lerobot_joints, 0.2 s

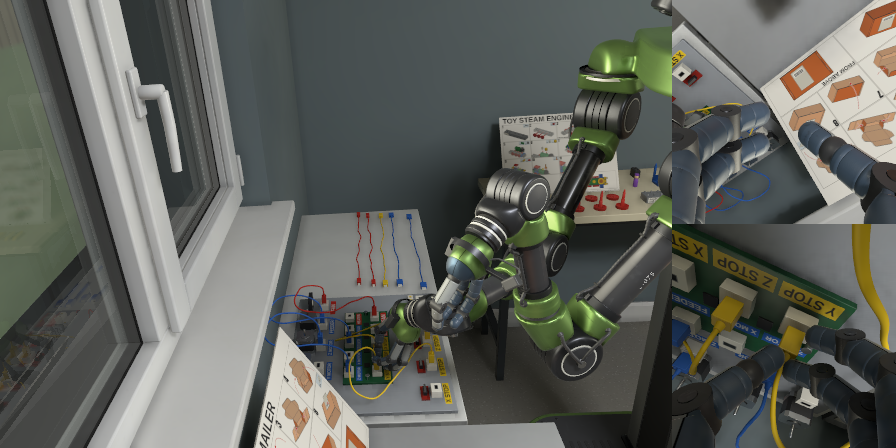R joints -45 40 58 117 94 110, 655 130 62, 50 -11 -86, -37 87 -32, 5, tips 0 -9 145, 12 23 147, -12 5 145. L joints 12 32 134 157 111 22, 545 358 321, 35 5 -93, 62 74 27, 19, tips 0 19 145, 12 -18 147, -12 -17 146. Torso joints 491. Base. Camera 656 1123 877, 7 -90 -44, -100 -3 -8
{"right_j1.pos": -44.9, "right_j2.pos": 40.2, "right_j3.pos": 58.0, "right_j4.pos": 116.5, "right_j5.pos": 94.5, "right_j6.pos": 109.6, "right_grip.pos": 4, "right_thumb_x.pos": 0.0, "right_thumb_y.pos": -8.5, "right_thumb_z.pos": 144.9, "right_index_x.pos": 11.5, "right_index_y.pos": 22.8, "right_index_z.pos": 146.6, "right_middle_x.pos": -11.5, "right_middle_y.pos": 5.2, "right_middle_z.pos": 144.7, "left_j1.pos": 11.8, "left_j2.pos": 32.4, "left_j3.pos": 134.4, "left_j4.pos": 156.8, "left_j5.pos": 110.6, "left_j6.pos": 21.8, "left_grip.pos": 15, "left_thumb_x.pos": 0.0, "left_thumb_y.pos": 18.5, "left_thumb_z.pos": 145.4, "left_index_x.pos": 11.5, "left_index_y.pos": -18.0, "left_index_z.pos": 146.9, "left_middle_x.pos": -11.5, "left_middle_y.pos": -16.9, "left_middle_z.pos": 146.1, "t1.pos": 490.9, "forward.pos": 0.0, "left.pos": 0.0, "turn_left.pos": 0.0}

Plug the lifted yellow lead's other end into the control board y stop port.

{"right_j1.pos": -44.9, "right_j2.pos": 40.4, "right_j3.pos": 55.5, "right_j4.pos": 116.9, "right_j5.pos": 93.5, "right_j6.pos": 111.4, "right_grip.pos": 3, "right_thumb_x.pos": 0.0, "right_thumb_y.pos": -6.5, "right_thumb_z.pos": 144.9, "right_index_x.pos": 11.5, "right_index_y.pos": 22.9, "right_index_z.pos": 146.6, "right_middle_x.pos": -11.5, "right_middle_y.pos": 6.2, "right_middle_z.pos": 146.0, "left_j1.pos": 11.8, "left_j2.pos": 32.4, "left_j3.pos": 134.2, "left_j4.pos": 156.8, "left_j5.pos": 110.5, "left_j6.pos": 21.8, "left_grip.pos": 15, "left_thumb_x.pos": 0.0, "left_thumb_y.pos": 18.1, "left_thumb_z.pos": 145.5, "left_index_x.pos": 11.5, "left_index_y.pos": -17.9, "left_index_z.pos": 146.9, "left_middle_x.pos": -11.5, "left_middle_y.pos": -17.0, "left_middle_z.pos": 146.0, "t1.pos": 490.6, "forward.pos": 0.1, "left.pos": -0.1, "turn_left.pos": 0.0}
